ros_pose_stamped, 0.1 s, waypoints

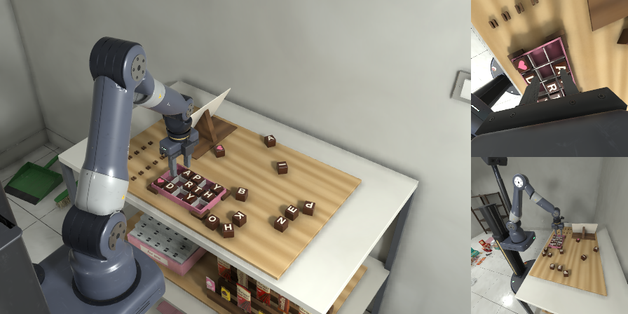R 460 112 82, 1 6 -100, 99 -12 0, 43. Base. Camera -393 -717 1085, 62 46 -63, 59 -81 0
pose: {position: {x: 0.4595, y: 0.1118, z: 0.0825}, orientation: {x: -0.749, y: -0.662, z: -0.023, w: 0.019}}
gripper: {position: 0.0435}
base: {forward: 0.0000, left: 0.0000, turn_left: 0.000}

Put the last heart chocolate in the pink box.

pose: {position: {x: 0.5095, y: 0.1113, z: 0.0825}, orientation: {x: -0.787, y: -0.614, z: -0.047, w: 0.033}}
base: {forward: -0.0003, left: 0.0001, turn_left: 0.000}
